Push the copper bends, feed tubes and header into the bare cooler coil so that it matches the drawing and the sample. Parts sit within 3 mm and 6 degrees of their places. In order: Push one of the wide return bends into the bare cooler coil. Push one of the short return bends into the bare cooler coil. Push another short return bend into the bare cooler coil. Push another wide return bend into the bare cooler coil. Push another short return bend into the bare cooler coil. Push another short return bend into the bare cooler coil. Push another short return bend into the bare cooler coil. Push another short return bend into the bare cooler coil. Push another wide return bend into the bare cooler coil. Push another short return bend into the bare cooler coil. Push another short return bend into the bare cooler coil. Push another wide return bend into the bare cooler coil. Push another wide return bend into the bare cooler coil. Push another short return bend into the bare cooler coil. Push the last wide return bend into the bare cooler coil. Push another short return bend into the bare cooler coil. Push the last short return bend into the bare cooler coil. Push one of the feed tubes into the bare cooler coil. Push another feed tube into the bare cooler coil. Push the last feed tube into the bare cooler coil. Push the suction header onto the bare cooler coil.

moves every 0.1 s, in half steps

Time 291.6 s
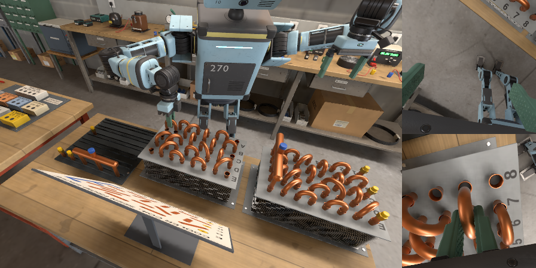C543 R469631405500600500534500594014e407581449 L623570409500600500400500497110e670544462

hold
R500508502
R500514502
R498514502
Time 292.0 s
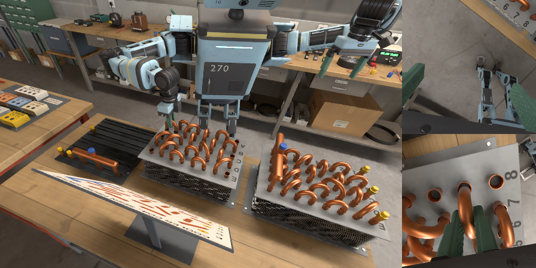C543 R469632406500600500534500594014e406581449 L623570409500600500400500497110e670544462

R498512500
R500514500
R502514500
R500516500
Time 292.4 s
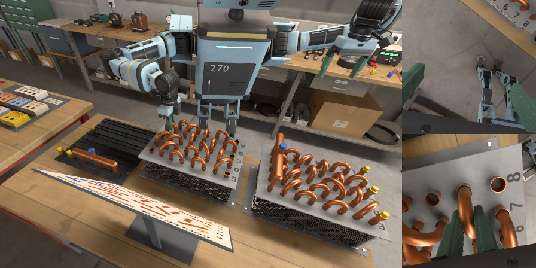C543 R469635406500600500534500594014e406582450 L623570409500600500400500497110e670544462

R500518500
R500512500
R500506500
hold
hold
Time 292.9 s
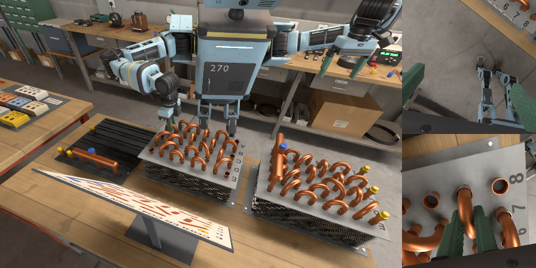C543 R469637406500600500534500594014e407583450 L623570409500600500400500497110e670544462

R500506500500500500510
hold
hold
hold
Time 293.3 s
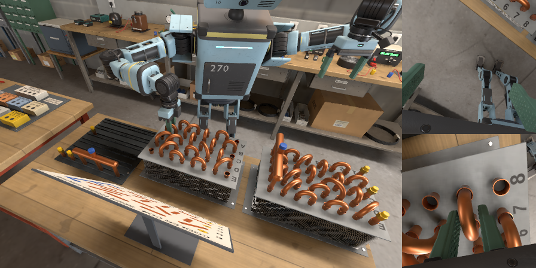C543 R469638406500600500534500594024e407583450 L623570409500600501400500497110e670544462

R500490500
R500472500
R496458502
R486454505
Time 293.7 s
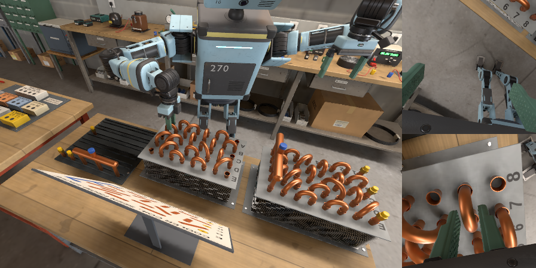C543 R469634406500600500534500594024e406581450 L623570409500600500400500497110e670544462

R461468511
R429494519502504500500
R406516524502508500516
R400524525500510500500
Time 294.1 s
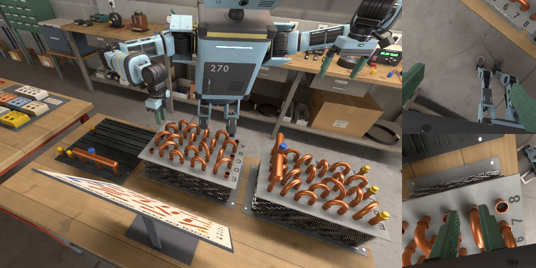C543 R455630409500600500537500593033e399578461 L623570409500600500400500497110e670544462

R400526525500512500500
R400526525500514500500
R400526525500516500500
R400524527500516500500
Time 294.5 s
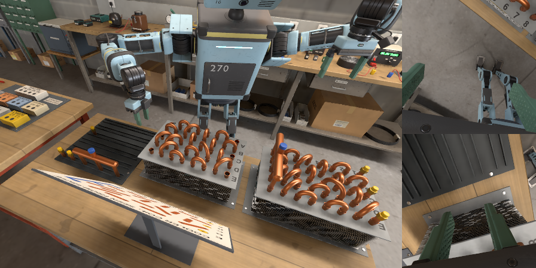C543 R436635414500600500545500589040e393574480 L623570409500600500400500497110e670544462

R400524527500516500500
R400526525500516502500
R402526525500516502500
R400526525500514500500
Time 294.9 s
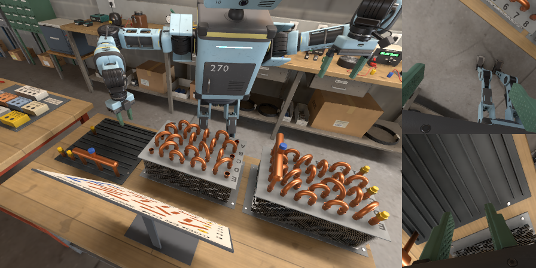C543 R415640420500600500555500583040e391569493 L623570409500600500400500497110e670544462

R400526525500514500500e500488536
R400526527500516500500e500494532
R402524525498516500500e500496524
R400524525498516502500
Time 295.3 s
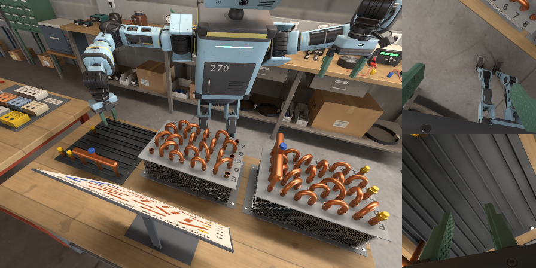C543 R390646427501600500565500576040e391567500 L623569409500600500400500497110e670543463

R400528527500514502500
R402524525500512500500
R408524524500510500500
R418528523500506502500
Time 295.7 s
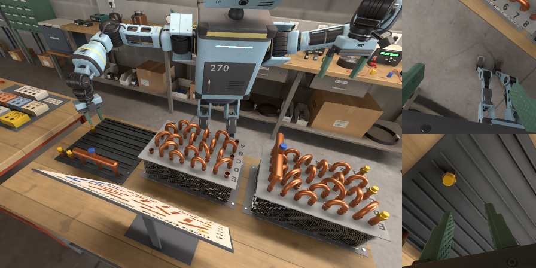C543 R369652433501600500572500569040e391567499 L623570409500600500400500497110e670543462

R441530516
R469532508
R490524501
R498510500
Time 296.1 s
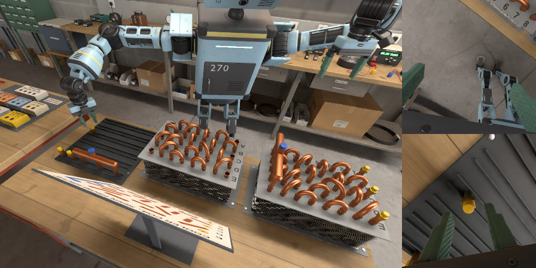C543 R361658435500600500573500568040e391569496 L623570409500600500400500497110e670543462

hold
hold
hold
R500518500500504500500
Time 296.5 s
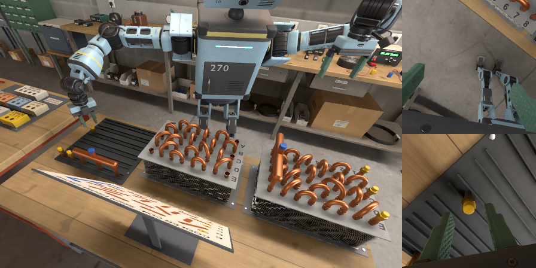C543 R361658435500600500573500568040e391569496 L623570409500600500400500497110e670543462

R500534500500506500500
R500544500500506500500
R498544500500506500500
R500542502
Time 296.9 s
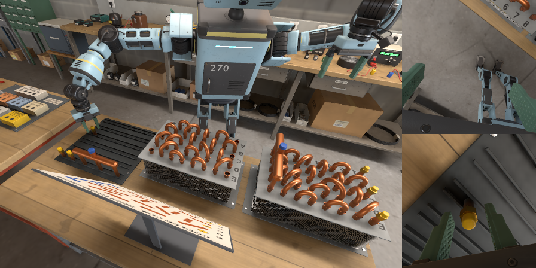C543 R361668435500600500576500565040e391572492 L623570409500600500400500497110e670543462

R500532502500502500500
R500518500
hold
R500500500
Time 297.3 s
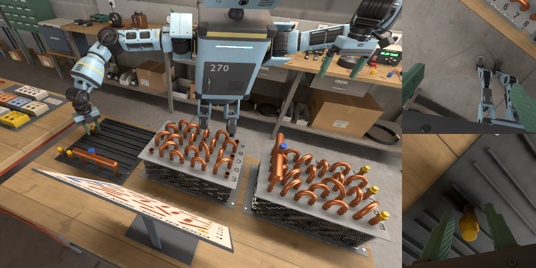C543 R360672435500600500577500564040e392573490 L623570409500600500400500497110e670543462

R500500500500500500460
hold
hold
hold
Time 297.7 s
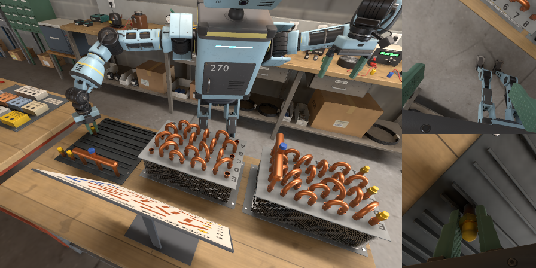C543 R360672435500600500577500564019e392573490 L623570409500600500400500497110e670543462

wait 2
R502496500
R502478500
R504458498
R521438489
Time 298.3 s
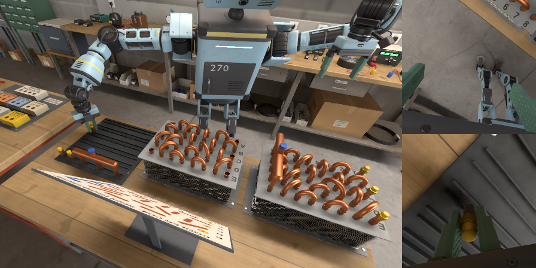C543 R361667435500600500577500564019e391571493 L623570409500600500400500497110e670543462

R544426477
R566428466e499490520
R579438461
R585446456
